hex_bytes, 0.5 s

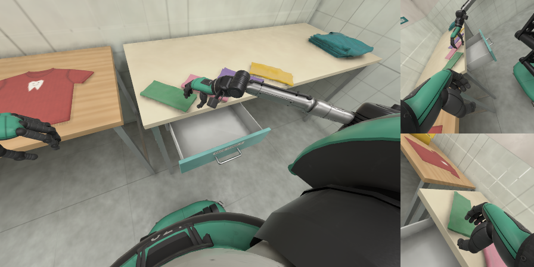R -8 396 434, -26 94 20, -76 -33 56, 50, tips 15 14 124, 21 79 125, 4 79 126, -13 80 121, -27 82 110. L -392 335 156, 9 100 5, -79 10 -60, 35, tips 15 -22 124, 21 -72 125, 4 -72 125, -12 -72 122, -28 -75 109. Base. Head -23 49. Camera 1267, 5 83 56, 100 -6 0

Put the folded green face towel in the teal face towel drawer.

818BC4913A4886967E7A4800800800800800800800800800800800800800800800800800800800800800A24800800800800800800800800800800800800800800800800800800800800
